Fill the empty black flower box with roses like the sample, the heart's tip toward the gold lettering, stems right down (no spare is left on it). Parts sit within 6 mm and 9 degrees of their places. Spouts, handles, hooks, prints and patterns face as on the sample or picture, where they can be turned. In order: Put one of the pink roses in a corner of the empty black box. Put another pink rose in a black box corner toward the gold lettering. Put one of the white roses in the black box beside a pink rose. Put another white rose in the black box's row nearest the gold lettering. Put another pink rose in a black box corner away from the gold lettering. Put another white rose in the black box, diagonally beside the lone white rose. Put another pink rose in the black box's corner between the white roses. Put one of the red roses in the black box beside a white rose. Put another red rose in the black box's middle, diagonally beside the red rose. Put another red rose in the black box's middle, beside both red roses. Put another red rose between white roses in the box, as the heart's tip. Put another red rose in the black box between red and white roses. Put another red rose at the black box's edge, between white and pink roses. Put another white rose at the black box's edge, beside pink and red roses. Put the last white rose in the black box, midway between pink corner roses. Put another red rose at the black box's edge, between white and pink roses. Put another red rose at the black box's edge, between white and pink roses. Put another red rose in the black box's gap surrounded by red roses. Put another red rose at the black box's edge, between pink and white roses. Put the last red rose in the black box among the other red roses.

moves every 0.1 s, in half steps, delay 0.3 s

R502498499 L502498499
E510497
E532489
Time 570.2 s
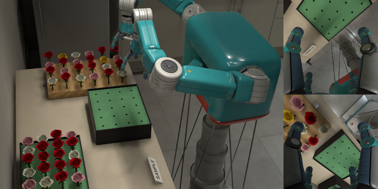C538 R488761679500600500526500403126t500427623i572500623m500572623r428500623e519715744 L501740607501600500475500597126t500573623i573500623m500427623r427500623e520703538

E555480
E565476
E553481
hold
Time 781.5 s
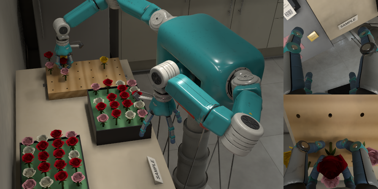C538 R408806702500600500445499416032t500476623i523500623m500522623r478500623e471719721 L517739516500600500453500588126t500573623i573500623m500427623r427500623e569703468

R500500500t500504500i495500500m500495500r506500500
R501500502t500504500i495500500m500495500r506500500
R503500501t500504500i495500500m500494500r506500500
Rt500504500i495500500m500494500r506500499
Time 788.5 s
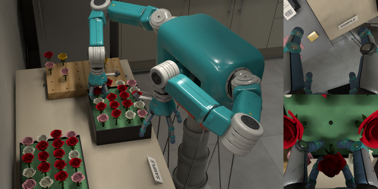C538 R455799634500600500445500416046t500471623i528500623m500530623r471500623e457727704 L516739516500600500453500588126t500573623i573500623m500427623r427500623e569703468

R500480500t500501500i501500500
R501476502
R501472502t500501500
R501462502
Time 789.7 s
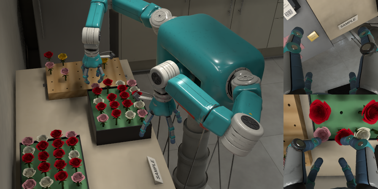C538 R448780643500600500445500416054t500466623i534500623m500534623r466500623e463714712 L517739516500600500453500588126t500573623i573500623m500427623r427500623e569703468

R433498582
R433500582503500501500
R434500584
R433502582
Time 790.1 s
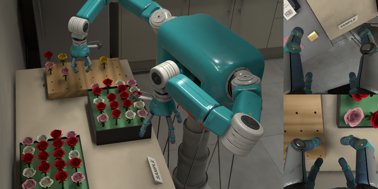C538 R433779661500600500445500416054t500466623i534500623m500534623r466500623e471709720 L517739516500600500453500588126t500573623i573500623m500427623r427500623e569703468

R433504582501500502500e496502497
R433504582
R435504581
R435510581503500501500
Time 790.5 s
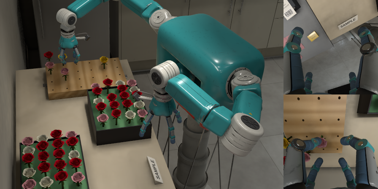C538 R417780679500600501445501416054t500466623i534500623m500534623r466500623e473709722 L517739516500600500453500588126t500573623i573500623m500427623r427500623e569703468

R433514582
R436520580
R439528576502500504500
R453540560
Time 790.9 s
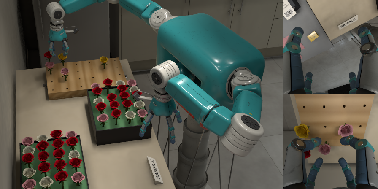C538 R403782697499600502445501416054t500466623i534500623m500534623r466500623e470712719 L517739516500600500453500588126t500573623i573500623m500427623r427500623e569703468

R472554533
R490554515
R498540505
R501522502
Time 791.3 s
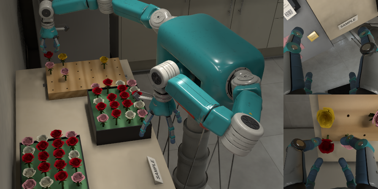C538 R390789713499600502445501416054t500466623i534500623m500534623r466500623e462722711 L516739516500600500453500588126t500573623i573500623m500427623r427500623e569703468

hold
R500500500
hold
hold
